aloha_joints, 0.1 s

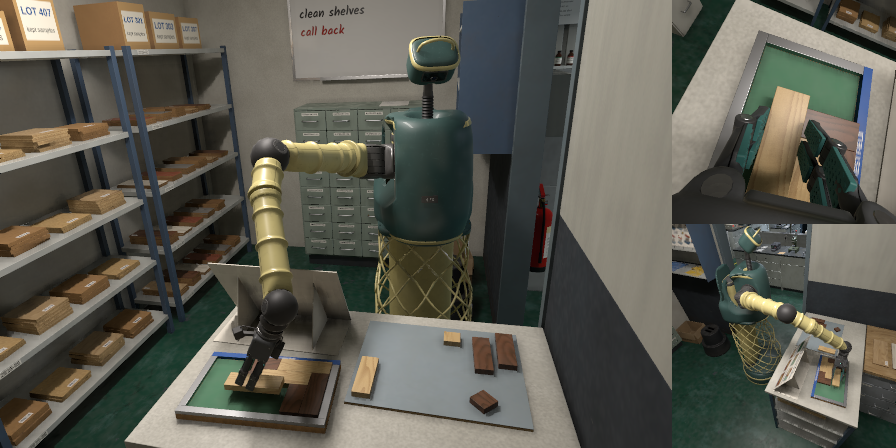R joints 111 35 28 74 100 65 126, 863 -524 88, -4 -44 -90, -100 8 0, 48. Torso joints 756. Base. Camera 1777 -173 860, -93 -10 -36, -9 99 -5
[1.931, 0.608, 0.496, 1.299, 1.747, 1.127, 2.199, 0.43, 0.756, 0.000, 0.000, 0.000]

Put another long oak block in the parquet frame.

[1.918, 0.602, 0.497, 1.297, 1.744, 1.119, 2.208, 0.34, 0.756, 0.000, 0.000, 0.000]
